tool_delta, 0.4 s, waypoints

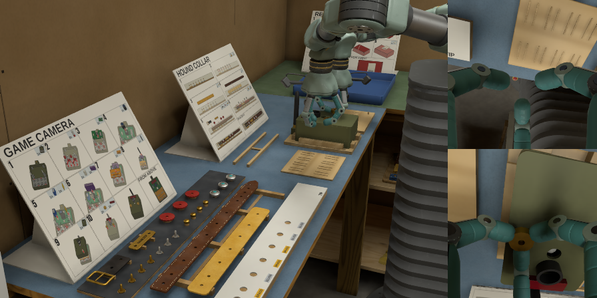R 356 575 1691, -1 100 0, -69 0 -73, 18, tips 0 -17 132, 14 8 132, -16 8 132. L 251 511 1406, 1 100 1, -33 0 94, 29, tips 0 23 133, 20 -11 133, -19 -11 133. Base. Camera 663, 0 38 92, 100 0 0

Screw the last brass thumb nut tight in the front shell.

R500499500500500493501t500499500i501501500m499501500 L500500500500500500501t500501500i499499500m500500500 B500500500
